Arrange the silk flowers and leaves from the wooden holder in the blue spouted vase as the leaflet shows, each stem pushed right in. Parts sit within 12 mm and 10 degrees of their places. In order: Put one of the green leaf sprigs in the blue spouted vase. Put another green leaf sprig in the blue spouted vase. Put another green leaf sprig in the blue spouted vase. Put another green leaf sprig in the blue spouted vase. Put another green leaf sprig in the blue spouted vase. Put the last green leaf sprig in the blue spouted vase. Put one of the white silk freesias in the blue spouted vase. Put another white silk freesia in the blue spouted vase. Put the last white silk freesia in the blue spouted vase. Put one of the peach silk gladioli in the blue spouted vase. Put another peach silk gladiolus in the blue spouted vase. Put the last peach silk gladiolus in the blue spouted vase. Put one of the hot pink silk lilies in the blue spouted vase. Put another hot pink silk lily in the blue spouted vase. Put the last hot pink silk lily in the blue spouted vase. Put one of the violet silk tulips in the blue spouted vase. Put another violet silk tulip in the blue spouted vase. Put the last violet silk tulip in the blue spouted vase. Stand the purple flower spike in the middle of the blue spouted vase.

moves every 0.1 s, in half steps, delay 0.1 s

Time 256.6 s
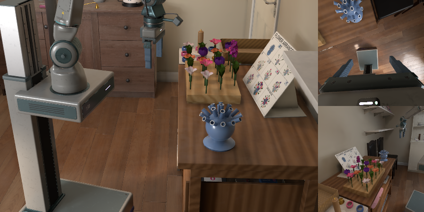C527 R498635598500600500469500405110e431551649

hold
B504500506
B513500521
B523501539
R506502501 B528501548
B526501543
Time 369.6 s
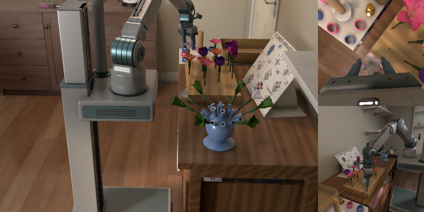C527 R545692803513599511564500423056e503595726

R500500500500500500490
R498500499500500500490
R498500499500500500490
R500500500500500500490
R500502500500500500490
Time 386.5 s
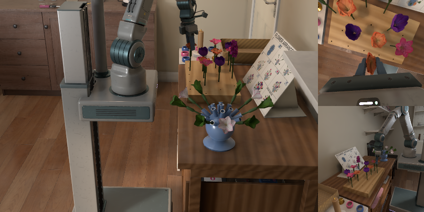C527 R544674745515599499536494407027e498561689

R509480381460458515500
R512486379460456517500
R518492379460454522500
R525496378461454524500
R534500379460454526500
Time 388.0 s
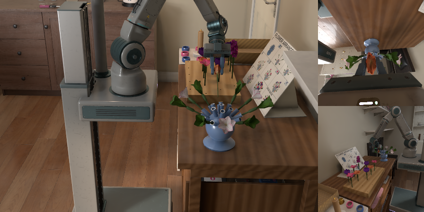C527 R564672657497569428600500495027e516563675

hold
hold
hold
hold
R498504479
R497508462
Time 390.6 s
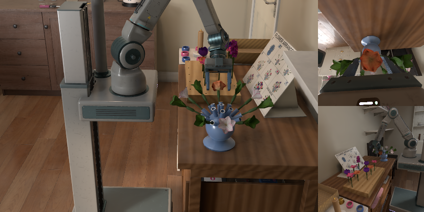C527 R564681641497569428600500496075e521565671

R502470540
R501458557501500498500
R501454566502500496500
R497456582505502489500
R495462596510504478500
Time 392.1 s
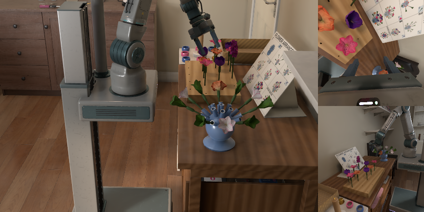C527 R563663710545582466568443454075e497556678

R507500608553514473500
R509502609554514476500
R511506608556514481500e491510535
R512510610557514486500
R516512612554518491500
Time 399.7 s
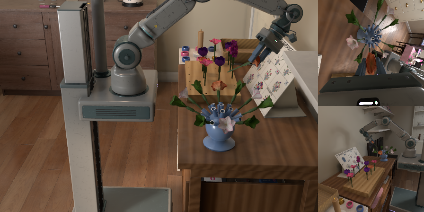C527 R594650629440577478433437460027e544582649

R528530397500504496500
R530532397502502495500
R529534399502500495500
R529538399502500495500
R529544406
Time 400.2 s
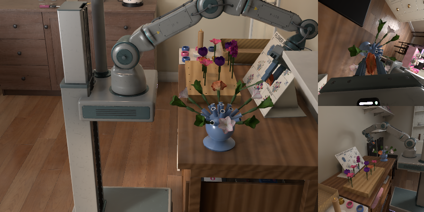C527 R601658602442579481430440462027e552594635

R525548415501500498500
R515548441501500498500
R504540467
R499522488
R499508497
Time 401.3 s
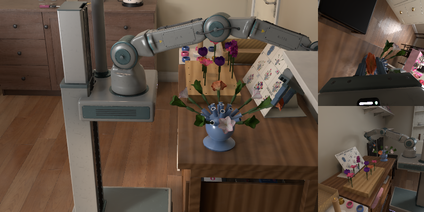C527 R605671583443580482429441462027e557610624

R477512492
R480516496e488480493
R479518497
R481518505
R482516512
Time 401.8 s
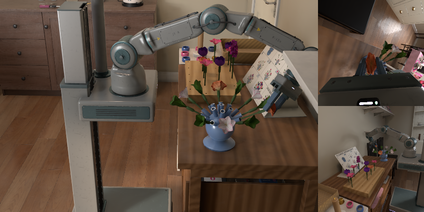C527 R598675580443581482429441462027e553603623

R479516517
R477516516
R479516513
R483512510
R489506506
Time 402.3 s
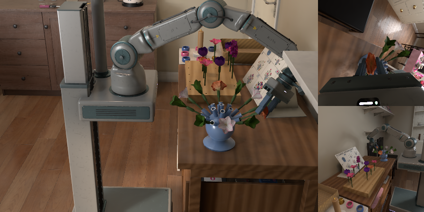C527 R593680584444581482429441462027e551598625

hold
hold
R499502502500500500540
R498502504500500500540
R499502502500500500540
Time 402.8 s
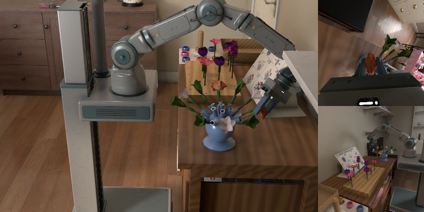C527 R591681584444581482428442462045e551596625

R500500500500500500530
hold
hold
hold
hold
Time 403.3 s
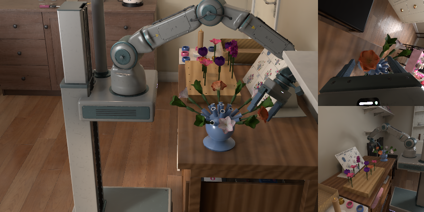C527 R591681585444581482428442462097e551596625

R517482497
R534464493
R545450496
R546444505
R542442534
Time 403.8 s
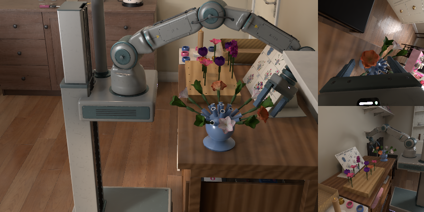C527 R597674584444581482428442462097e552600625

R531444564498498499478
R518454589499496497500
R506464601498494495500
R497476606499492493500
R493480606500490491500
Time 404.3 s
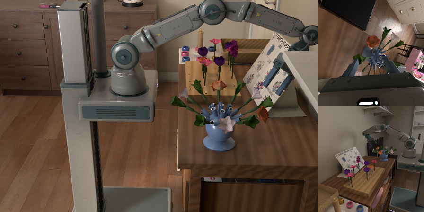C527 R604662601446582480428443461075e552596634

R490484607500490489500
R487488608500490489500
R487494608500488489500
R485496607500486489500
R484496606500486489500e465464539
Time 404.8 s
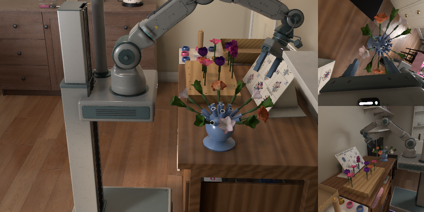C527 R601658629456586474427449454075e543581649

R481498607500488489500
R479502607503488488500
R476504608505486489500
R475506607506486487500
R474508604506486487500
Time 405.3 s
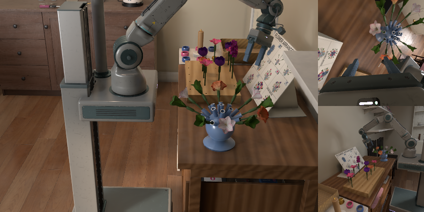C527 R596658658469590471429458444075e534573660

R471508605506486485500
R469510604509484484500
R467512605511484485500
R466512603511484485500
R462514601510482483500
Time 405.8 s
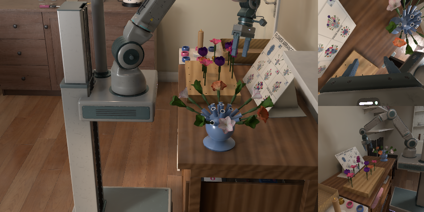C527 R589661685486595474433471432075e525567668

R457514601511482481500
R456514601513484481500
R456516599512486483500
R453518597511486485500
R449520596510488487500
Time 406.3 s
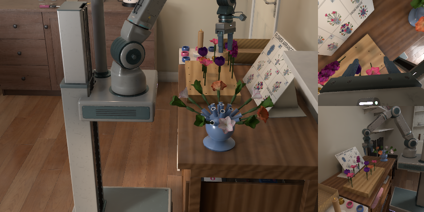C527 R578665712505598482441488420075e516563675

R447522595509492491500
R446528592506494492500e495510537
R449536587504496495500e499516541
R452540575503498497500e502520545
R466542553e503520538
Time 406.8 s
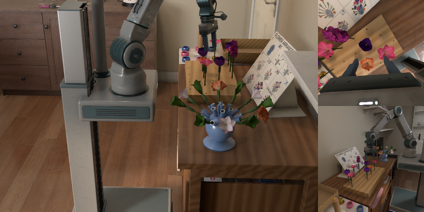C527 R564672737514598489446499416075e512565685

R481538529
R493522510502500501500
R499508502
hold
hold
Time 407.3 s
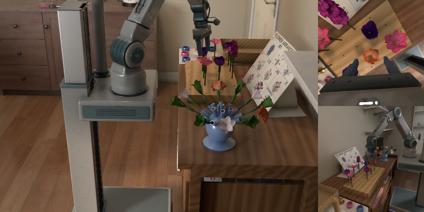C527 R559679745515598490447500415075e513569691

hold
R503518499
R503538497
R505550498
R503548497
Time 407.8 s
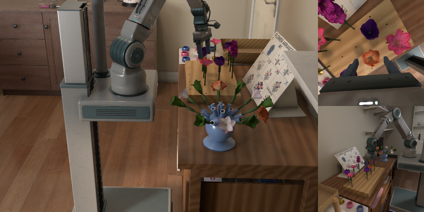C527 R560685744515598490447500415075e515570693

R502540496
R502532496
R503518499
hold
R500500500
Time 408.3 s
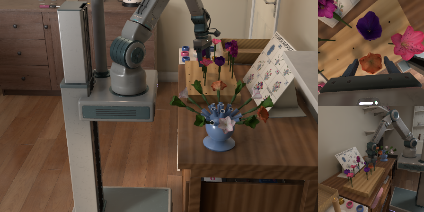C527 R561693744515598491447500415075e518574696

R499498497501500498460
R501500498501500498460
R500500500500500500460
R500500500500500500490
R500500500500500500490
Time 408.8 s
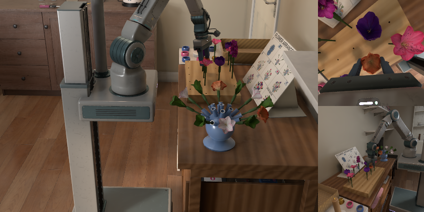C527 R561693744515598491447500415051e518574696

R500500500500500500490
R500500500500500500490
R500500500500500500490
R500500500500500500490
R500500500500500500490
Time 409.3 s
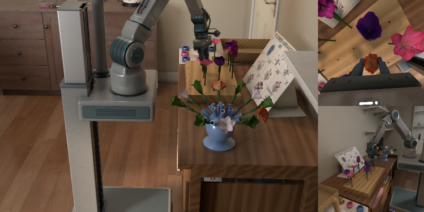C527 R561693744515598491447500415039e518574696

R500500500500500500490
R500500500500500500490
R500500500500500500490
R500500500500500500490
R500496500500500500490
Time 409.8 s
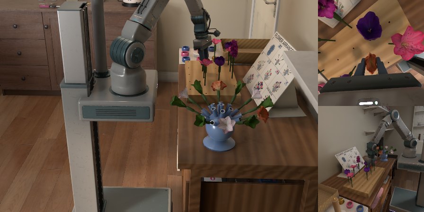C527 R561693744515598490447500415030e518574697

R500476500500500500490
R500452500502500501490
R497434497502500501490
R493426490
R480418476503500503500
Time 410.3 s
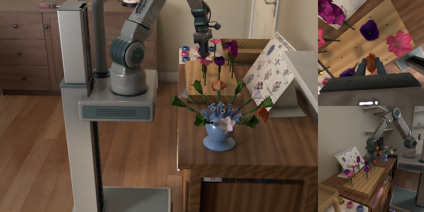C527 R561682744515599491447500415027e515570693

R466414459507500505500
R458418442512498507500
R453428433517498510500
R453438424521500512500
R456444417525504513500
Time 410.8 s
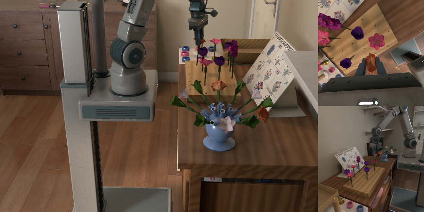C527 R551662731509600502447506415027e502557674

R460448412528510517500
R468452409531516518500
R474458405532526521500
R482462402532536523500
R489468401528544526500
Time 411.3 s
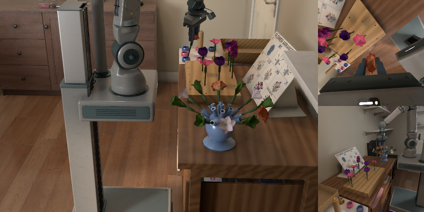C527 R541649707497596528433519428027e479549655

R494472399525548528500
R500476397522550529500
R501480393518550530500
R505486391514550528500
R505492389511550525500
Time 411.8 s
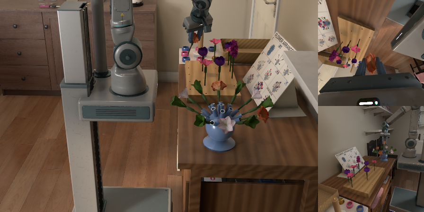C527 R540643680492586550406510468027e468548650

R504496386508552521500
R503500385505552518500
R503506385502552514500
R501512384500554511500
R496516385499556506500
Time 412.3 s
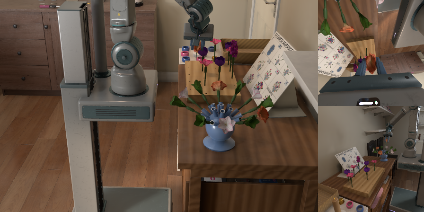C527 R541642651505582557401496515027e469548648

R492522385499556502500
R487526387501558498500
R481530389503558497500
R473532392507556494500
R468536394508554492500
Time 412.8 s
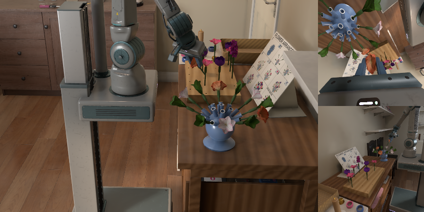C527 R537648622534580550421495561027e471549646

R462540398509550491500
R458544403507542490500
R453548407503532488500
R451552413500524489500
R451556417498516490500
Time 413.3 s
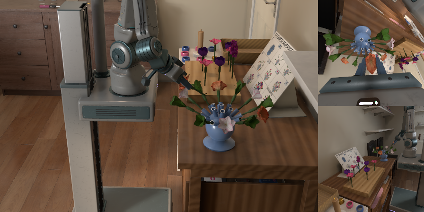C527 R526659596558572538449496586027e484551634

R457560429497508492500
R471558452
R487546475
R497526492498500499500
hold
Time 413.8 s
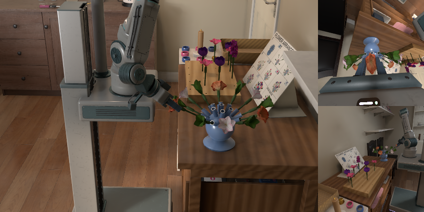C527 R519673583564569534454500589027e498560613

hold
hold
hold
hold
R514504513
R525508522
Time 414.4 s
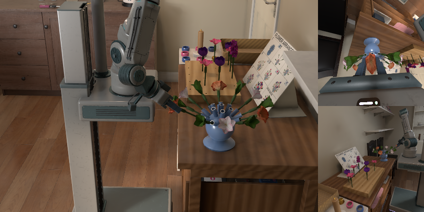C527 R519673583564569533454500589027e498561612

R526514520
R519518513
R517518510
R521516512
R523516512
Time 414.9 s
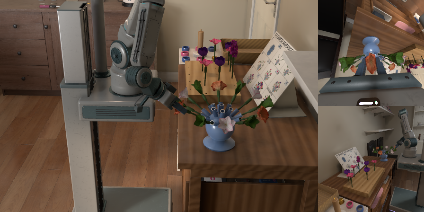C527 R524677587564569533454500589027e501561612

R523518512
R521516512
R518514508
R511508505
hold
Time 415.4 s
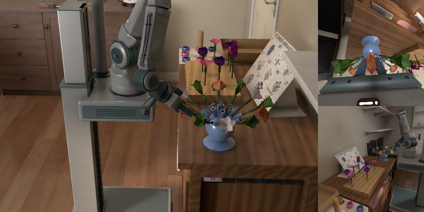C527 R530681590564569533454500589027e505563611

hold
R505504502500500500540
R505504502500500500540
R502502501500502500527
hold
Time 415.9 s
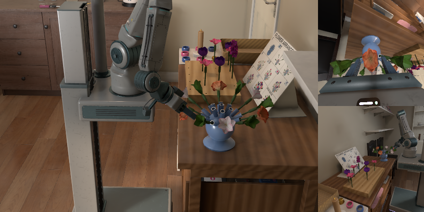C527 R531681590564569534453500589067e505564611

hold
hold
hold
hold
R482482492
R466466483
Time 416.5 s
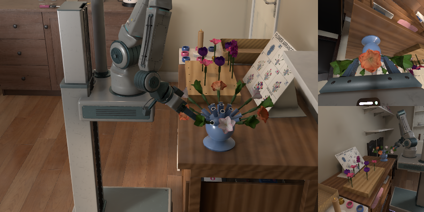C527 R530681590564569533454500589075e505564611

R462454483498498499500
R475448493497496501500
R502440521494490499500
R529434548490482498500
R549436567482470496500
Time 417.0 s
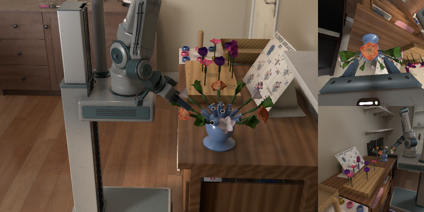C527 R524669589563570534451502587075e495557620

R555444573474458495508
R554456572471452492500
R547466567470448489500
R543474565472446485500
R540478563472446483500
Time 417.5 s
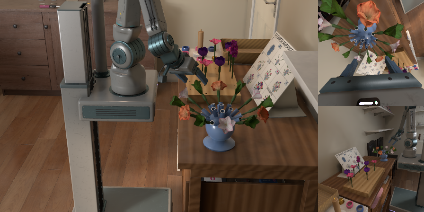C527 R537656607554575539424523560083e480549640

R536482566472444483500
R535486568472444483500
R533492569475444482500
R532496571478446481500
R528500571478444481500
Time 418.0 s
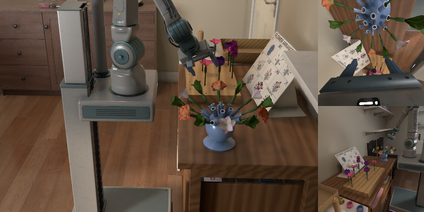C527 R547652625544578545411545508083e474549645

R526504570476444481500
R524506570478444481500
R519508570477444483500
R517512571479444484500
R515514570479444482500
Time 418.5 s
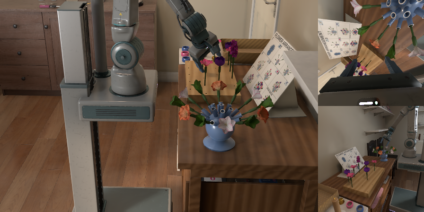C527 R554653643533582547430554454083e475549647

R516516568479444482500
R513514569479444482500
R511516568480442480500
R510516568481442479500
R508518567482444477500
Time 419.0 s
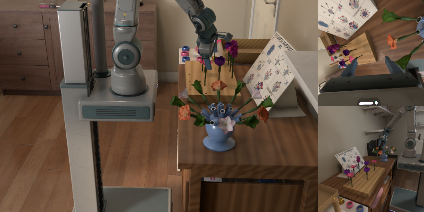C527 R558657662522586545474550417083e480549648

R508516567482446477500
R506518566482446477500
R506518566482444477500
R503516567482444477500
R503514567482444477500
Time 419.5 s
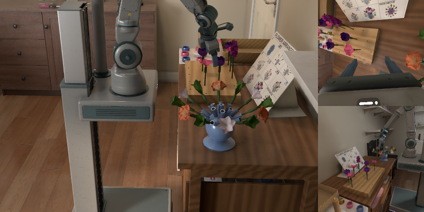C527 R560662679518590540529534411083e485549651

R502514571483444479500
R500514574483444479500
R496516583482444481500
R496518592483446484500
R495524601486456487500
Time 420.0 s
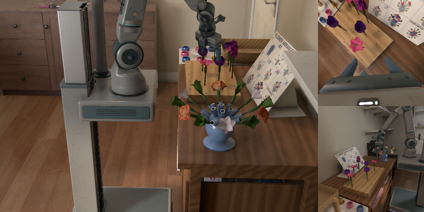C527 R560666699516593534575511434083e492551656

R494530598490468489500
R496532575494482493500
R498532543499492497500
R499520517
R500506504
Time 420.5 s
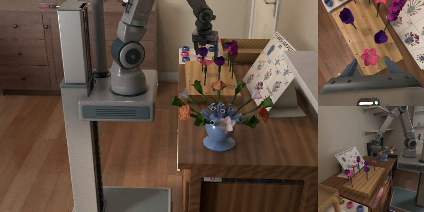C527 R559674720515594530590500456083e502555666

hold
hold
hold
hold
R499520502
R498540504
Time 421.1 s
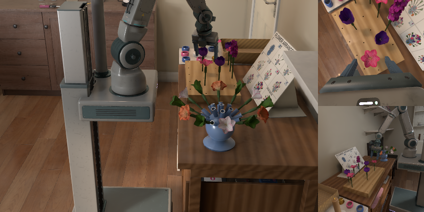C527 R559675720515594530590500456083e503555666

R499548506
R502546505
R502540505
R503532503
R501516503
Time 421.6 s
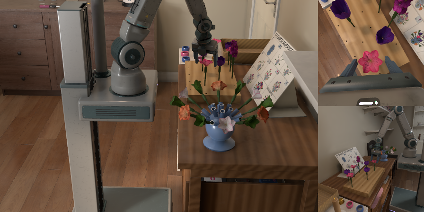C527 R559686722515594530590500456083e512559669

hold
R500500500
R500500500500500500460
R500500500500500500460
R500500500500500500460
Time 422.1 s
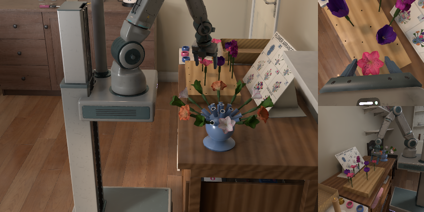C527 R560688722515594531590500456068e514561670

R500500500500500500490
R500500500500500500490
R500500500500500500490
R500500500500500500490
R500500500500500500490
